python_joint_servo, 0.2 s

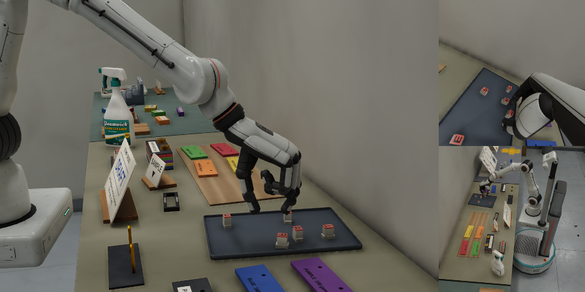R joints 15 14 112 15 21 -31, 655 -109 84, -1 2 -100, 99 -10 -1, 23, tips 21 36 176, 22 98 178, 9 62 105, -14 57 94, -31 56 85. Torso joints 496. Base. Camera 519 -1075 464, 4 97 -25, 100 -5 -3
arm.servo_j([0.258, 0.250, 1.962, 0.254, 0.371, -0.539])
arm.gripper.move(0.023)
arm.move_thumb(0.021, 0.036, 0.176)
arm.move_index(0.022, 0.098, 0.178)
arm.move_middle(0.009, 0.062, 0.105)
arm.move_ring(-0.014, 0.057, 0.094)
arm.move_little(-0.031, 0.056, 0.085)
torso.move(0.496)
base.move(0.000, 0.000, 0.000)

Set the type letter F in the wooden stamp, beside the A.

arm.servo_j([0.248, 0.294, 1.934, -0.019, 0.308, -0.146])
arm.move_thumb(0.022, 0.036, 0.176)
arm.move_index(0.022, 0.097, 0.178)
arm.move_little(-0.030, 0.056, 0.085)
